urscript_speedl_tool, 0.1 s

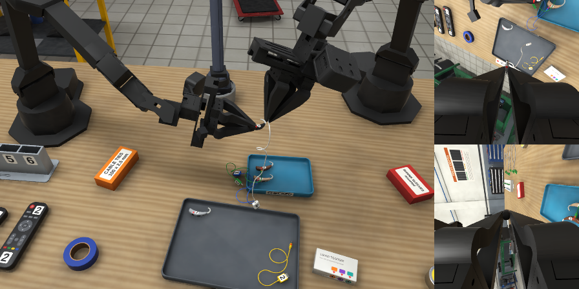R 58 449 507, 97 22 -9, -23 97 -3, 8. L 82 356 421, -38 90 -23, 91 41 10, 4. Camera 633, -1 71 71, 100 1 0

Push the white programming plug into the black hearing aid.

speedl(in_tool([0.000, 0.000, 0.000, 0.00, 0.00, 0.00]), a=5) # right
rq_move(241) # right
speedl(in_tool([0.100, 0.076, 0.127, -0.03, 0.14, -0.16]), a=5) # left
rq_move(255) # left
